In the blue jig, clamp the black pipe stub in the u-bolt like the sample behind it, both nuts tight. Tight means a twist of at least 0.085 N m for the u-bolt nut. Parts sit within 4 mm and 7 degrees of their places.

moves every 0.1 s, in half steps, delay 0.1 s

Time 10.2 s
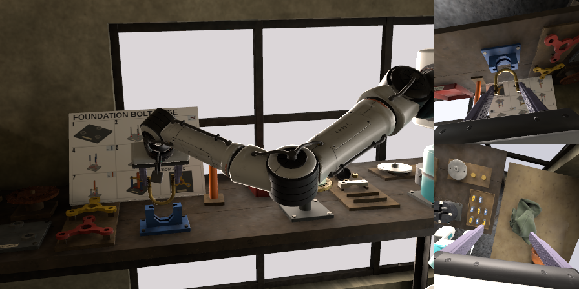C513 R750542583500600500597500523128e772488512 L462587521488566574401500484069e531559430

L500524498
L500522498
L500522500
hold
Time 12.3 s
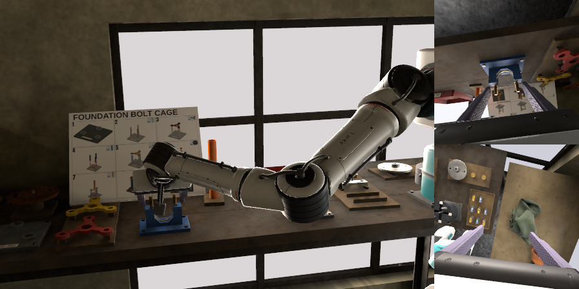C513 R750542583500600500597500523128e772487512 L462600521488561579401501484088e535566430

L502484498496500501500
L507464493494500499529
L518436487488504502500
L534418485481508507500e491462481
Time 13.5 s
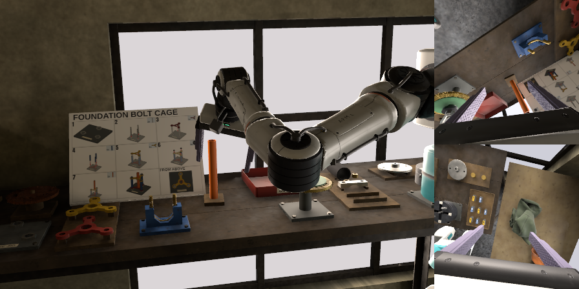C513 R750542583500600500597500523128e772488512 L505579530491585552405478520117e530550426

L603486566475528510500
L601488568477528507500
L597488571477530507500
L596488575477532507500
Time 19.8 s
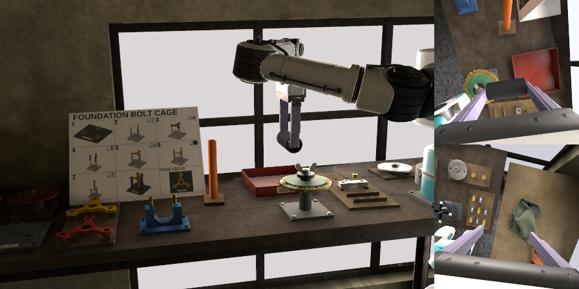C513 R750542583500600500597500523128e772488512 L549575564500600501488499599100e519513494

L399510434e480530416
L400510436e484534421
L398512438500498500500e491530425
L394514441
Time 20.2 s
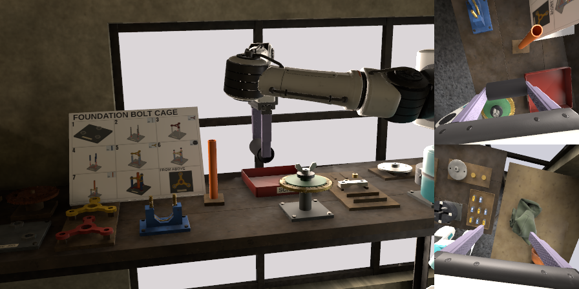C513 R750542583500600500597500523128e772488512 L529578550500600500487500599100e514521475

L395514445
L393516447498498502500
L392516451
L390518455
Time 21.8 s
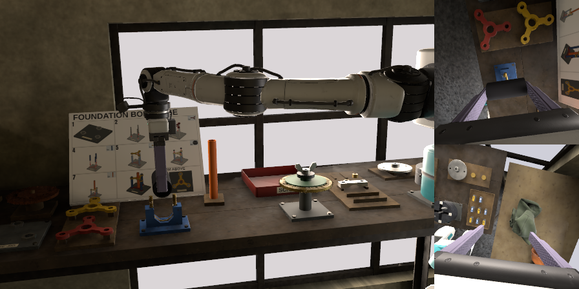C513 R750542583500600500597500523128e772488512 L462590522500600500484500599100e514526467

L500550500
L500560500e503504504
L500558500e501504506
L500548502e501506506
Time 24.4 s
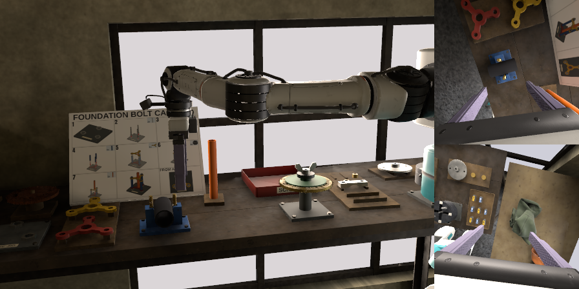C513 R750542582500600500597500523128e772488512 L478589525499600500500500600104e514528460

L619476529500536498500
L620474533499536496500
L621474539497536496500
L619476541499536496500
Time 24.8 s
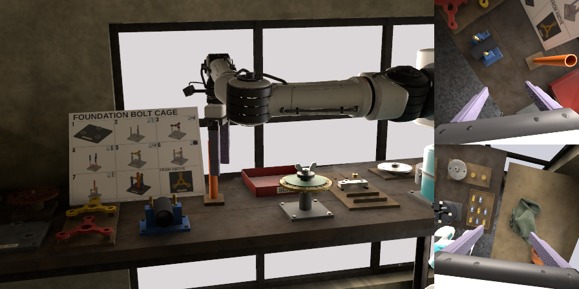C513 R750542583500600500597500523128e772487512 L503583531499600500527500596104e514529457

L618478543499536496500
L618480545500536498500e500468557
L616482550500536498500e502462566
L615482552500536498500e507458578
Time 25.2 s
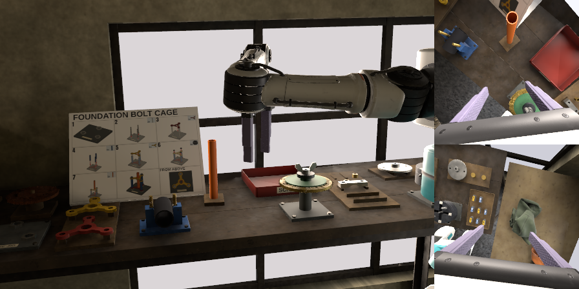C513 R750542583500600500597500523128e772488512 L528577541499600500552500586104e514524467

L615488552499536496500
L613492554500536498500
L611498556500536498500
L612502558500536498500
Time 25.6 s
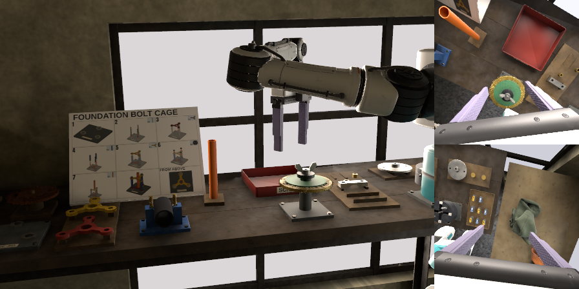C513 R750542583500600500597500523128e772488512 L553575553499600500573501568104e516515485

L610510561502534498500e544474597
L606520561502534498500e550480592
L602532560502536498500e556494591
L599544558500536498500
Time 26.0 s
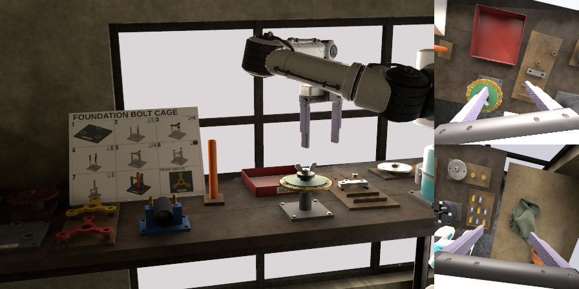C513 R750542583500600500597500523128e772488512 L577578566499600500589501546104e526510507

L593558555502534498500
L586572550502534500500
L573582540502534500500e557534560
L557586532502530498500
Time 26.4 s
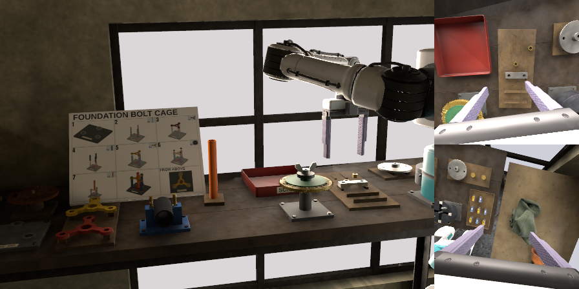C513 R750542583500600500597500523128e772488512 L597592577499600499598501521104e540514526

L535568521502518498500
L518544512502506500500
L507522505
L502508502502500500500
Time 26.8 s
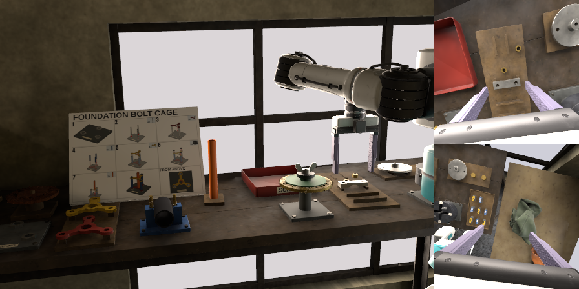C513 R750542583500600500597500523128e772488512 L605604581500600499600500509104e548521534

hold
hold
hold
hold
L498510500
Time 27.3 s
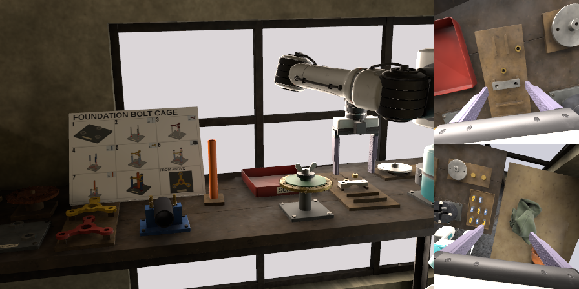C513 R750542583500600500597500523128e772488512 L605605581500600500600500509104e549522534

L498522500
L500536498
L500540500
L500534500
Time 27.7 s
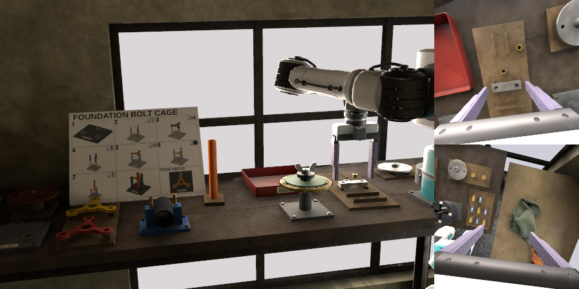C513 R750542583500600500597500523128e772488512 L605611581500600500600500509104e549524534

L500522500e505504503
L500512500
hold
hold
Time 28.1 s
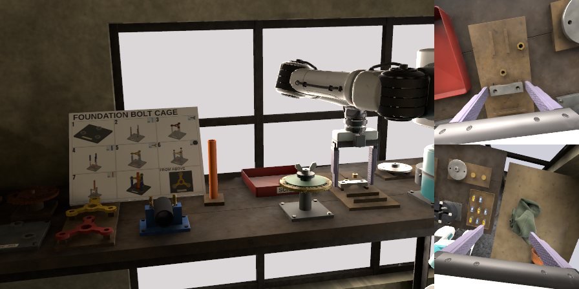C513 R750542583500600500597500523128e772487512 L605615581500600500600500509104e549526535

L498500500500500500460
L498500500500500500460
L500500500500500500460
L500500500500500500460
L500500500500500500490
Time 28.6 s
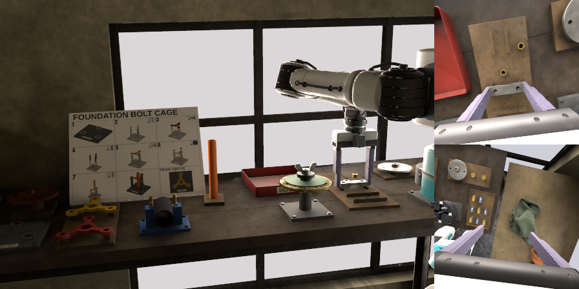C513 R750542583500600500597500523128e772488512 L605615581500600500600500509087e549526535

L500500500500500500490
L500500500500500500490
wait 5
L500484500
L500462500500496500500
L498430498500480500500
L489404494500460500500
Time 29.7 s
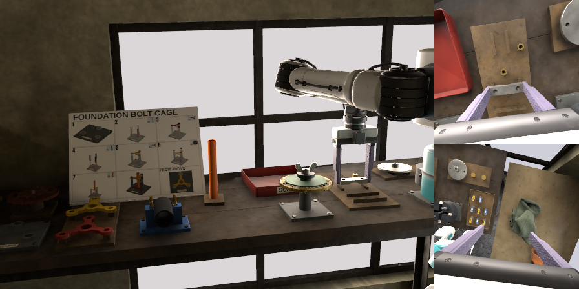C513 R750542583500600500597500523128e772488512 L604611581500600500599500511087e549525534

L471392484500444500500e471442470
L452396473498436500500e461440457
L432412461498434500500e447454441
L416432452498434500500e437470428
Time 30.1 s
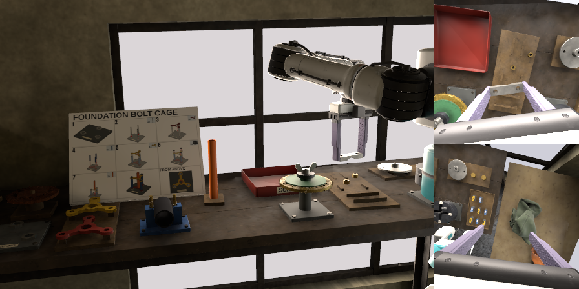C513 R750542583500600500597500523128e772488512 L598589578500600501588500548087e543513528

L403450447498434500500e434482419
L397464444498434500500e437490412
L393478445498434500500e440504408
L391486445498434500500e448512407
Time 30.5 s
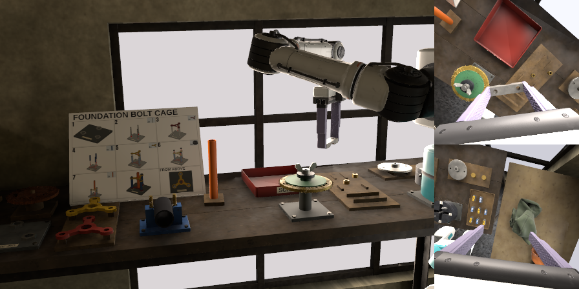C513 R750542583500600500597500523128e772488512 L581578568500600501559499581087e528509510

L389494448498432502500e454520406
L387498448498432502500e462524408
L388504450498434500500e471526413
L388508452500434500500
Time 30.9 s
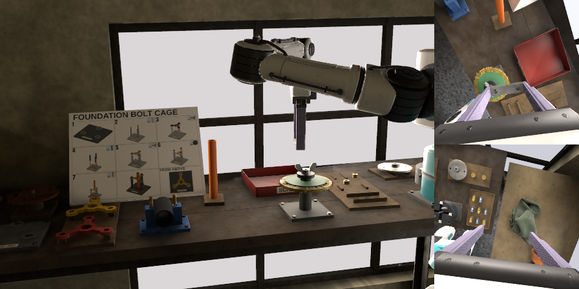C513 R750542583500600500597500523128e772488512 L554575555500600500505500600087e518513489

L386510454498434502500
L386510454498434502500
L386512456498434502500
L385516458500434502500
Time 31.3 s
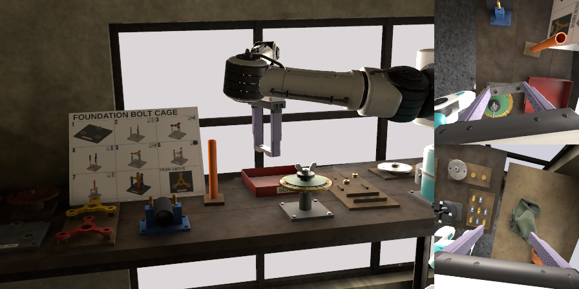C513 R750542583500600500597500523128e772488512 L529577544501600500456500590087e514521471

L385518460500434502500
L385518462498434500500
L386518464498434500500
L384520466500434502500
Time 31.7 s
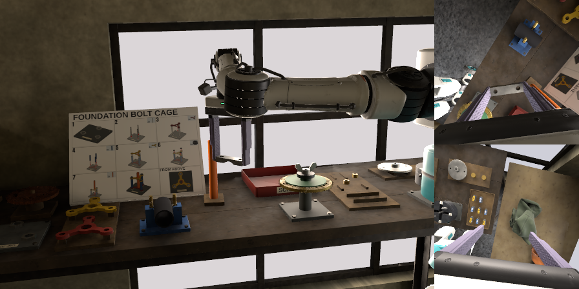C513 R750542583500600500597500523128e772488512 L504581535501600500417501556087e514526462

L382520469501434504500
L384520470498434502500
L389518474498440502500
L398518479501448504500e499484536
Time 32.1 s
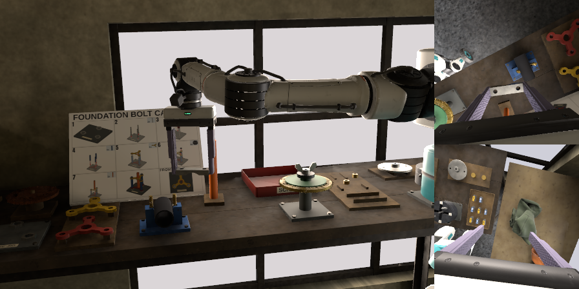C513 R750542583500600500597500523128e772488512 L479586528501600500400501509087e514527462

L423512487501468504500e499484536
L452506493e500492526
L478502499e500494516
hold
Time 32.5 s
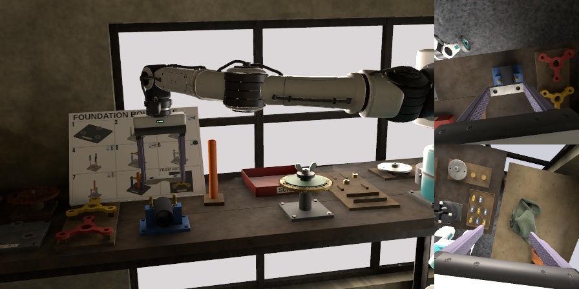C513 R750542583500600500597500523128e772488512 L462589524501600500401501483087e514524469

hold
hold
L501510492
L504524483
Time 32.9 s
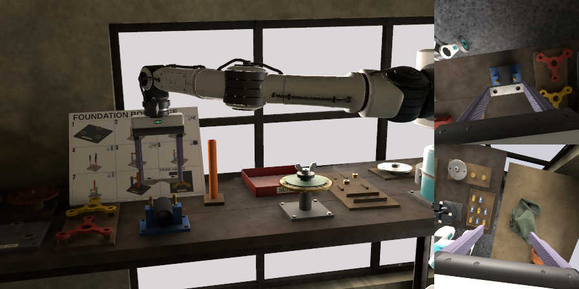C513 R750542583500600500597500523128e772488512 L461589524500600500401500483087e514524470

L504532485
L501532494
L500524498
L500516500
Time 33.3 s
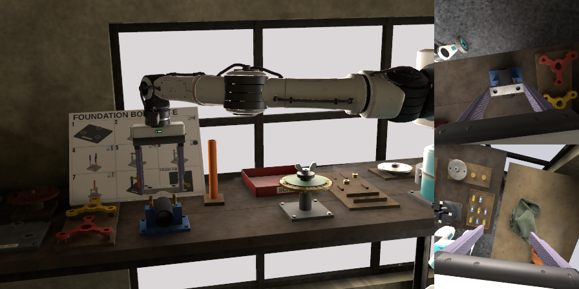C513 R750542583500600500597500523128e772488512 L462595521500600500401500484087e514526467

hold
hold
L500498500
hold
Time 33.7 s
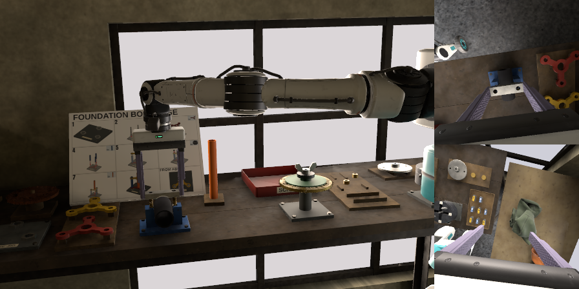C513 R750542583500600500597500523128e772488512 L462598521500600500401500484087e514526467

L500500500
L500506500
L500514500
L500522500
L500524500
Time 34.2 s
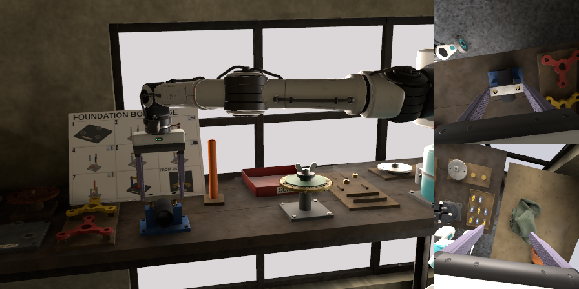C513 R750542583500600500597500523128e772488512 L462600521500600500401500484087e514527467

L500518502
L500514502500502500513
hold
L500500500500500500500
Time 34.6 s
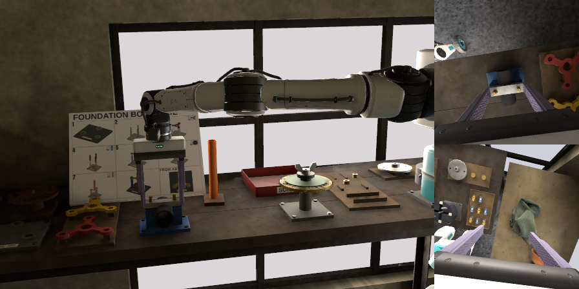C513 R750542583500600500597500523128e772488512 L462604522500600500401500484087e514527468

hold
hold
hold
L502484500
